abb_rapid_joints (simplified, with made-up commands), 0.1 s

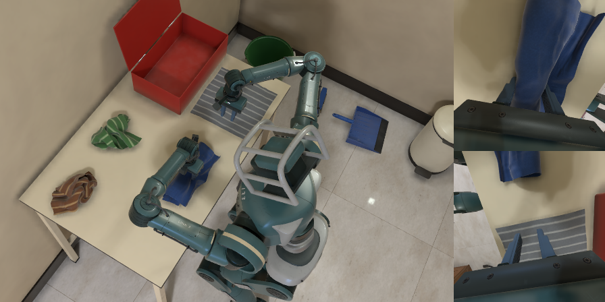R joints 118 71 -107 124 -74 89 -39, 356 -273 100, 0 10 -100, 100 2 0, 32. L joints 104 12 -107 104 -80 73 -1, 379 -15 17, 1 -1 -100, -100 0 -1, 49. Torso joints 263. Base. Camera -59 686 1758, 18 -44 -88, -86 -50 7
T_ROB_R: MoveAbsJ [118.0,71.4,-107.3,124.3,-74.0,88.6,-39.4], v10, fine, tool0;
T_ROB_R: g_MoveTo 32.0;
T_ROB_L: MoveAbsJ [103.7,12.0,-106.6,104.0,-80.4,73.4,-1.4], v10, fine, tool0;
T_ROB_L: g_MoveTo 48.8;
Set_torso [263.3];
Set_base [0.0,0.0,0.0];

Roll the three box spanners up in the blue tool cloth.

T_ROB_L: MoveAbsJ [104.1,12.3,-106.2,104.1,-80.0,73.8,-1.6], v20, fine, tool0;
T_ROB_L: g_MoveTo 42.8;
Set_base [0.1,0.0,0.0];
